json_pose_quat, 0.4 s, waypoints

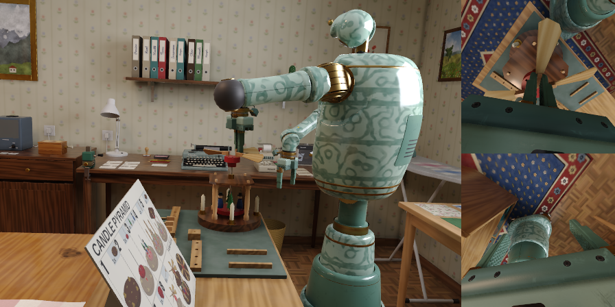R 370 -173 85, 0 1 -100, 0 -100 -1, 110. L 344 240 285, -2 -4 -100, -95 31 0, 7. Base. Camera -486 1351 483, 61 -78 -15, -78 -62 5
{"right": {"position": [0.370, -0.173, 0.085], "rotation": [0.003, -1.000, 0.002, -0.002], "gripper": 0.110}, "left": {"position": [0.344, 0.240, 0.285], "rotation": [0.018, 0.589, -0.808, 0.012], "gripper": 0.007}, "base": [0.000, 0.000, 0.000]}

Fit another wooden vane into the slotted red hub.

{"right": {"rotation": [0.003, -1.000, 0.001, -0.001]}, "left": {"position": [0.343, 0.240, 0.275], "rotation": [0.018, 0.589, -0.808, 0.013], "gripper": 0.000}}
